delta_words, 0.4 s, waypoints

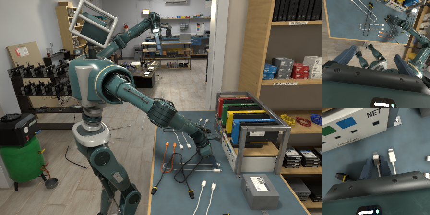R 251 675 866, 50 86 -5, -10 -1 -100, 24. L -11 185 1342, 16 90 -41, -9 -40 -91, 110. Base. Camera 1514, -1 39 92, 100 3 0

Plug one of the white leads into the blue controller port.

R down 2 close 24 L right 0 B499500500
